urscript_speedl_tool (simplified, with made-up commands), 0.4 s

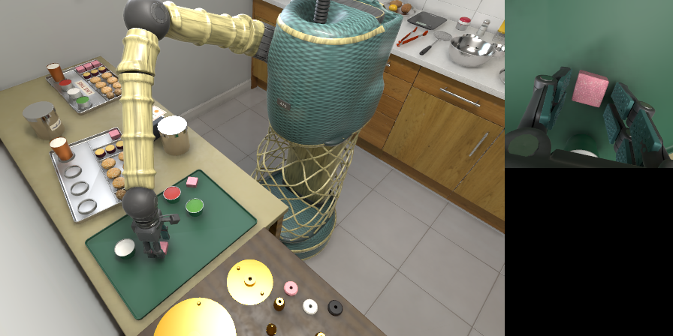R -275 900 476, 0 100 0, -5 0 -100, 54. Base. Camera 938, 2 74 67, 100 -2 0

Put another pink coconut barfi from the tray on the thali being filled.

speedl(in_tool([-0.002, 0.001, 0.011, -0.01, -0.01, -0.01]), a=5)
rq_move(133)
set_base([0.000, 0.000, 0.000])
